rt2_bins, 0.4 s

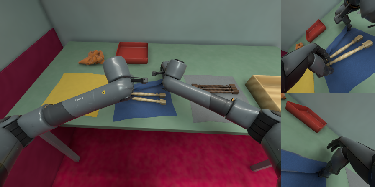R 712 -135 30, 23 -1 -97, 97 -4 23, 84, tips 17 -4 123, 28 96 125, 6 97 125, -17 97 121. L 532 53 77, -11 -1 -99, -99 4 10, 22, tips 17 -27 124, 25 -66 125, 6 -66 125, -14 -66 121. Base. Head 0 49. Camera 128 0 536, 66 0 -75, 0 -100 0

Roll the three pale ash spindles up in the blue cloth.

0 128 128 128 128 128 128 33 128 128 128 128 128 128 128 128 128 128 128 128 105 83 117 128 128 128 201 128 127 128 128 128 128 128 129 128 128 128 128 128 128 128 128 128
